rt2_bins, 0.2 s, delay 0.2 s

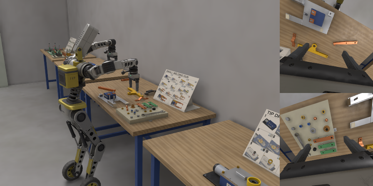R 297 -422 1051, 1 -1 -100, 21 98 -1, 110. L 401 49 1152, 0 0 -100, 0 100 0, 110. Base. Camera -953 -2074 1664, 59 75 -30, 78 -62 0

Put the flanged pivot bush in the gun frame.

0 127 130 119 129 129 130 0 128 128 128 128 128 128 0 128 128 128
